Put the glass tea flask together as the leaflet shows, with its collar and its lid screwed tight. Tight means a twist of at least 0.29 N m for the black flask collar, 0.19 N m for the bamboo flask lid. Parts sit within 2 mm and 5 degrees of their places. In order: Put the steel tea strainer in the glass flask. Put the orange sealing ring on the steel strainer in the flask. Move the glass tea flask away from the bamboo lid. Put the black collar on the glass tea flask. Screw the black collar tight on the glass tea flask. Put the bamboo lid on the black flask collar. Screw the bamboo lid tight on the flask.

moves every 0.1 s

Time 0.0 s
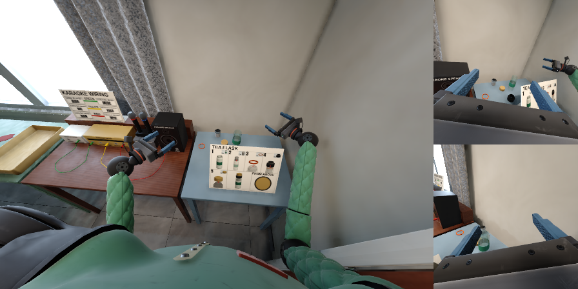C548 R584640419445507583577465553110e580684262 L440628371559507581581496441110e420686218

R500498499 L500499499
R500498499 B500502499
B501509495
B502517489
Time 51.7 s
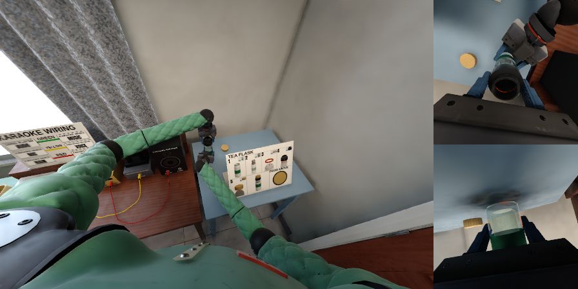C549 R486719420515547587401500517063e551682269 L486689417500600500402500479064e384625343

L500499499500544500500
L500499499500552500500
L500499499500554501500
L500499499500556501500e501483511
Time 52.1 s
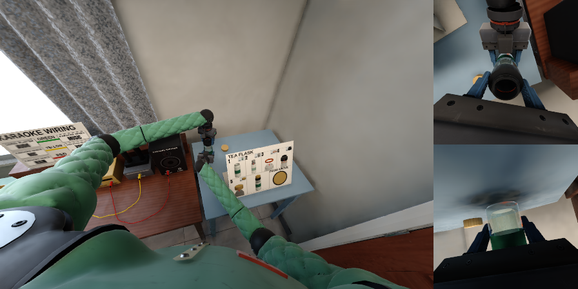C549 R486719420515547587401500517063e551682269 L486689417500600501408500540064e382619347

L500499499500556501500
L500499499500556501500
L500499499500556501500
L500499499500555501500
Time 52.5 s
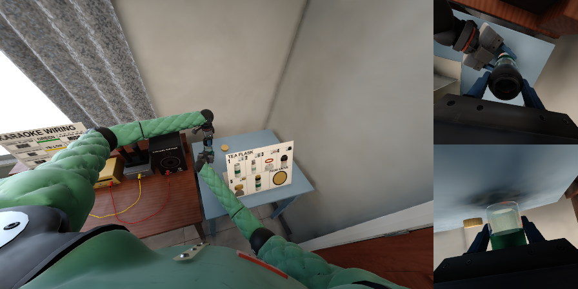C549 R486719420515547587401500517063e551682269 L486689417500600500479500598064e381612350

L500499500500556501500e503486509
L500499500500555501500
L500499500500556501500
L500499499500556501500
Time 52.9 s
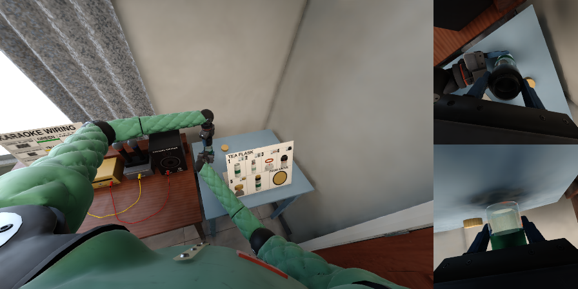C549 R486719420515547587401500517063e551682269 L486689417500600500558500581064e381606353

L500499499500557501500e504487508
L500499499500556501500
L500499500500556501500
L500499500500556501500
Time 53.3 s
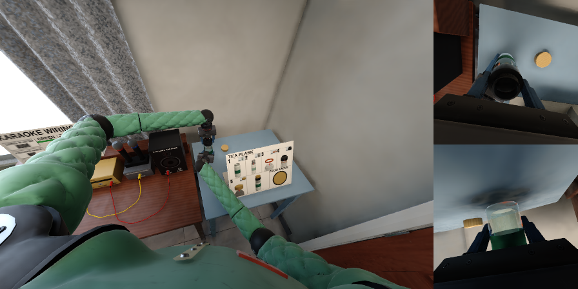C549 R486719420515547587401500517063e551682269 L486689417500600501600500510064e381601355

L500499500500556501500e507489508
L500499499500554501500
L501499499500547501500
L501499499501536501500
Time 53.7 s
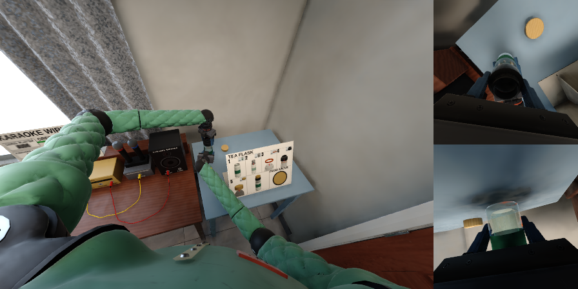C549 R486719420515547587401500517063e551682269 L486690417500600500578499437064e381597357

L501499500501520501500
L500499500501507501500
hold
hold
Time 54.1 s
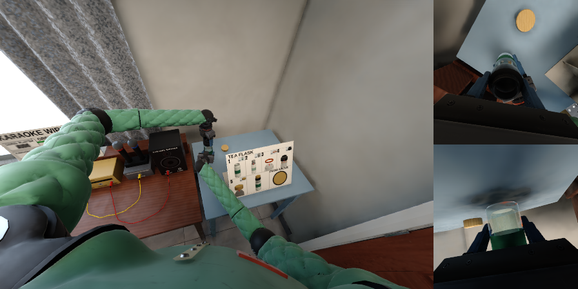C549 R486719420515547587401500517063e551682269 L486690417500600500565500424064e381596357

L501498500501499501514
L501498500501499501512
hold
hold
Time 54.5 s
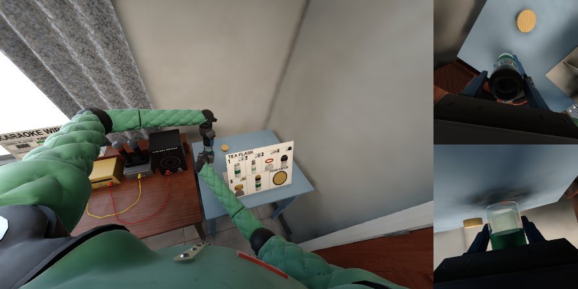C549 R486719420515547587401500517063e551682269 L486690417500600500565500424076e381596357

L501498499500498500500
L501498499500486500500
L500499499500473500500
L500499499501460500500e504509499
